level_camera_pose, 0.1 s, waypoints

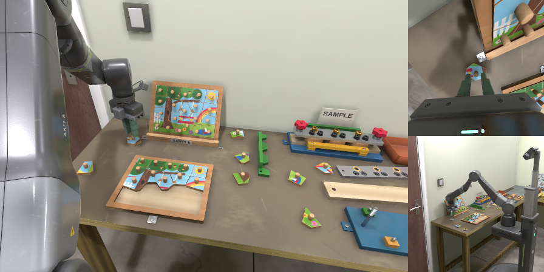R -252 484 669, 0 100 1, 87 0 -49, 23. Base. Camera 1331, 1 60 80, 100 -2 0
R437621417500600501587500451023 B500500500

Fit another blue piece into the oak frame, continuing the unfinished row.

R437623417500600500588500452023
